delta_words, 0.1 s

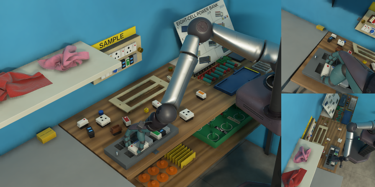R -88 1097 1186, -23 95 -19, -69 -2 72, 48, tips 15 16 124, 23 78 126, 6 78 126, -10 43 56, -22 42 51. Base. Camera 1148, -3 57 82, 100 5 0

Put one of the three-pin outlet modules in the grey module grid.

R right 14 up 27 away 15 cw 6 tipright 1 open 7t500494500i500505500m500505500r500498504l500498504 B500500500
